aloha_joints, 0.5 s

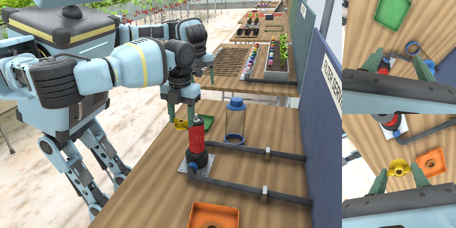R joints 115 29 -93 87 -84 90 -23, 532 -144 269, -1 0 -100, 99 -16 -1, 53. L joints 104 43 -80 105 81 -93 -16, 508 208 256, 14 0 -99, 96 24 13, 71. Torso joints 464. Base. Camera 764 -762 648, -35 81 -47, 93 36 -7
[1.817, 0.757, -1.400, 1.824, 1.416, -1.624, -0.283, 0.65, 2.009, 0.512, -1.625, 1.525, -1.471, 1.578, -0.403, 0.48, 0.464, 0.000, 0.000, 0.000]

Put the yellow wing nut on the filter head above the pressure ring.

[1.852, 0.588, -1.371, 1.417, 1.498, -1.733, 0.472, 0.65, 1.999, 0.283, -1.586, 1.360, -1.477, 1.607, -1.318, 0.41, 0.465, 0.000, 0.000, 0.000]
